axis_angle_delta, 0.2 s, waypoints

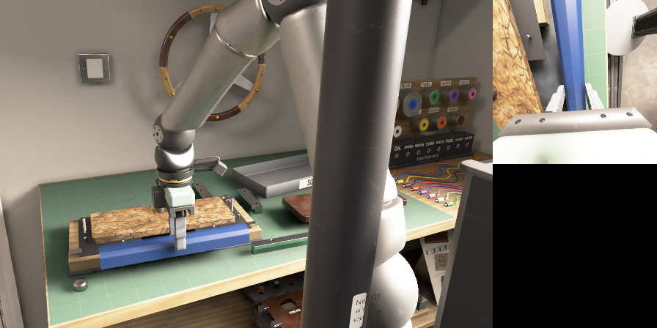R 435 128 918, 1 0 -100, -100 9 -1, 39. Base. Camera -284 346 1333, 84 -43 -32, -45 -89 2

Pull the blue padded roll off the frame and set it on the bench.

position: -1.3 0.1 -2.6; rotation: -0.03 0.97 0.23 0.2; gripper: 0.0
base: 0.0 0.0 0.0
